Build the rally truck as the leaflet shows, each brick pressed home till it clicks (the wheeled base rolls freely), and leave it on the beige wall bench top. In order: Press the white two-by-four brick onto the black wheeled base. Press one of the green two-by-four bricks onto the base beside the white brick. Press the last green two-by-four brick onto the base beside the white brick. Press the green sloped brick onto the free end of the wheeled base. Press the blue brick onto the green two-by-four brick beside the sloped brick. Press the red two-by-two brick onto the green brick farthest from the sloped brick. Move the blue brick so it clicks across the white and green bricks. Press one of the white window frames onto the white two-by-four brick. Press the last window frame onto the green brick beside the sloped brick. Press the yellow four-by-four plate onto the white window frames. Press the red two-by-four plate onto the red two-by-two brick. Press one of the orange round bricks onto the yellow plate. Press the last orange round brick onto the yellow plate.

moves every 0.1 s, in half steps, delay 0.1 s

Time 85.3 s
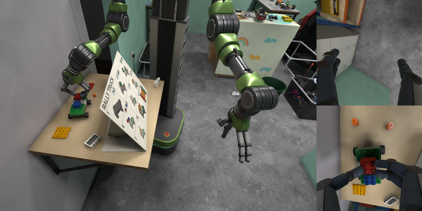C543 R403640417495600499598505518021t500481629i512519630m488519630e446575504 L580634344505594466486534593126t500575645i512426647m488426647e567553430

R497480518
R494494531
R493512529
R495520517
R498516507
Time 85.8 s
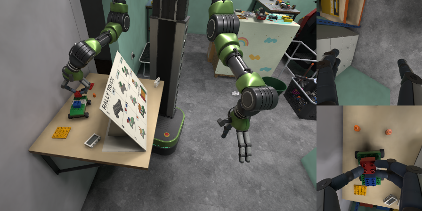C543 R402640421495600499598505518021t500481629i512519630m488519630e446576507 L580634344505594466486534593126t500575645i512426647m488426647e567553430

hold
R498502501
hold
hold
hold
R500500503500502497500
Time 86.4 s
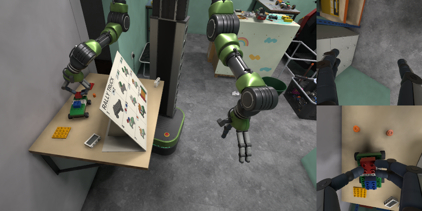C543 R402641421495600499598505518021t500481629i512519630m488519630e446576507 L580634344505594466486534593126t500575645i512426647m488426647e567553430

R500504503
R498506501
R500506503502500499500
R500506503
R500506503
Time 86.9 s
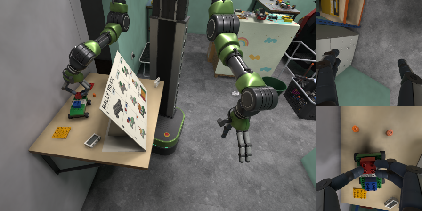C543 R402642421496600500598504517021t500481629i512519630m488519630e446576507 L580634344505594466486534593126t500575645i512426647m488426647e567553430

R501508504
R501510504
R501514507
R501518507502500499500
R502522509
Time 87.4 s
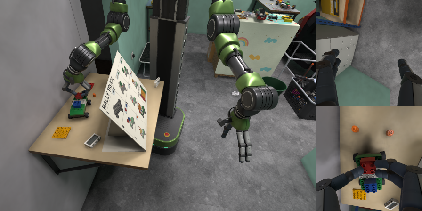C543 R402643421496600499598504517021t500480628i512519630m488519630e446576506 L580634344505594466486534593126t500575645i512426647m488426647e567553430

R502524506
hold
hold
R502520509
hold
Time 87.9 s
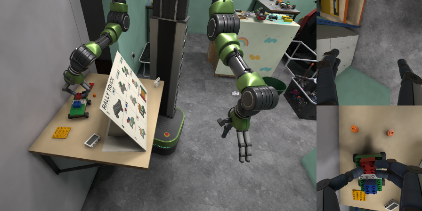C543 R402644421496600499598504517021t500480627i512519629m488519629e446576506 L580634345505594466486534593126t500575645i512426647m488426647e567553430

hold
hold
R499508506t500503500
R500498503t500501500i500499500m500499500
R500496503t500499500i500501500m500501500
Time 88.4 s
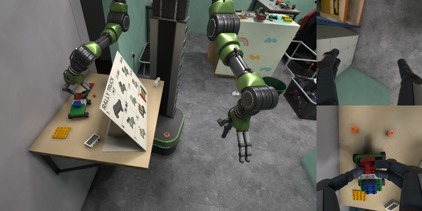C543 R402644421496600500598504517022t500480628i512519630m488519630e446576506 L580634344505594466486534593126t500575645i512426647m488426647e567553430

R498492501
R500482500t500498500i500502500m500502500
R501470494499500498500t500492501i500509501m500509501
R503468469499502496500t500492502
R508474442500502490500t500493502m500507501
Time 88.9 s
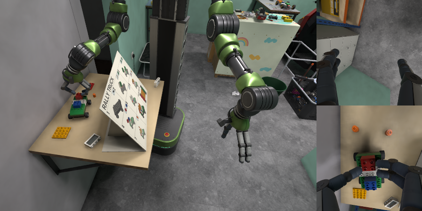C543 R402640419497600500599503517034t500474628i512525630m488525630e446575505 L580634344505594466486535593126t500575645i512426647m488426647e567553430

R508482427501500489500t500496501i500504500
R508490427502500486500m500502500
R506500447i500501500
R503508469499500493500
R502508490
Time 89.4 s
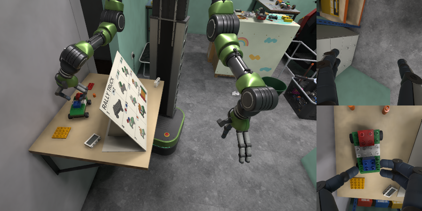C543 R404639406505600501598495517042t500470629i512529630m488529630e442570491 L580634344505594466486534593126t500575645i512426647m488426647e567553430

R502504499
hold
hold
hold
R498510501
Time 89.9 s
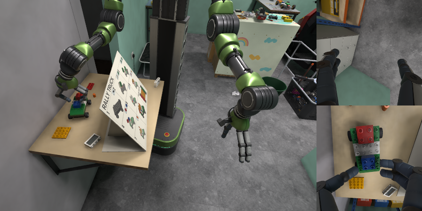C543 R404639405506600501598494517042t500470629i512529630m488529630e442570490 L580634344505594466486534593126t500575645i512426647m488426647e567553430

R498520501501500502500
R498530501
R498530501
R500528503
R500522503
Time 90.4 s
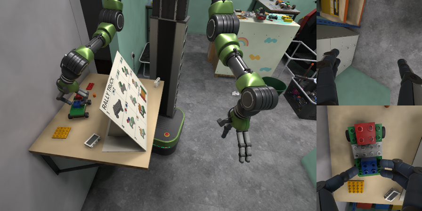C543 R404645405505600501598495517042t500470629i512529630m488529630e441569489 L580634344505594466486534593126t500575645i512426647m488426647e567553430

hold
hold
hold
Rt500504500i500496500m500496500
Rt500505500i500495500m500495500
Rt500505500m500495500
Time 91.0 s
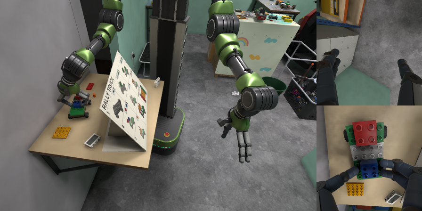C543 R404647405505600501598495517039t500472629i512527630m488527630e441569488 L580634344505594466486534593126t500575645i512426647m488426647e567553430

Rt500499500i500495500m500495500
R500500503t500501499i500499500m500499500
Rt500506498i500497499m500497499
Rt500514494i500493497m500493497
Rt500520489i500488494m500488494
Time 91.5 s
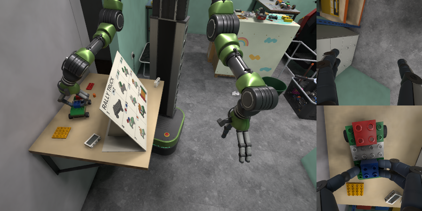C543 R404647405505600501598495517034t500473630i512524630m488524631e441569488 L580634344505594466486534593126t500575645i512426647m488426647e567553430

Rt500520489i500487494m500486494
Rt500520489i500486494m500486494
Ri500487495
hold
hold
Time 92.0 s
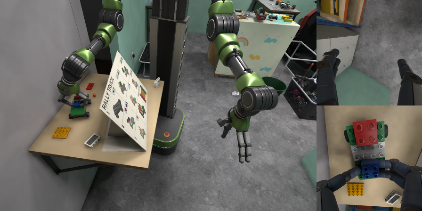C543 R404647405505600501598495517033t500474629i512523630m488524630e441569488 L580634344505594466486534593126t500575645i512426647m488426647e567553430

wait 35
Rt500520488
hold
hold
hold
hold
hold
Rt500519489i500488496m500487495
Rt500510495i500494498m500494498
Rt500499500i500499500m500499500
Rt500498500i500501500m500501500
Rt500498500i500502500m500502500
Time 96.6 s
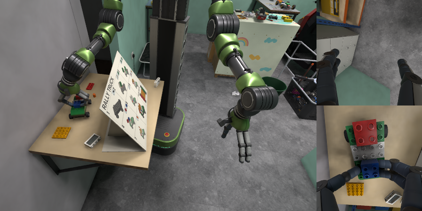C543 R404647405505600501598495517034t500473629i512524630m488524630e441569488 L580634344505594466486534593126t500575645i512426647m488426647e567553430

hold
hold
hold
hold
R500496503498500501500
R500494503499500506500i500500501m500500501
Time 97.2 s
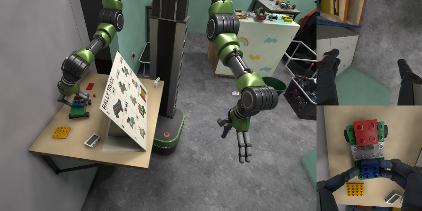C543 R404647405505600501598495517037t500472629i512526630m488526630e441569488 L580634344505594466486534593126t500575645i512426647m488426647e567553430

R500494503498500507500t500505501i500496501m500496501
Rt500505500
Rt500505500i500495500m500495500
Rt500503498i500498499m500498499
Rt500508496i500494497m500494497
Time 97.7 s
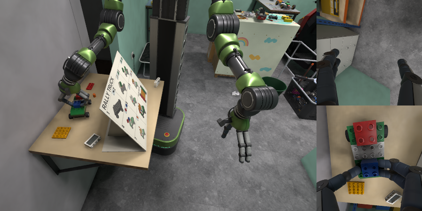C543 R404646405502600500599498517030t500476629i512523631m488523631e442569489 L580634344505594466486534593126t500575645i512426647m488426647e567553430

Rt500513492i500490495m500490495
Rt500516490i500488494m500488494
hold
Rt500515492i500486494m500487494
hold
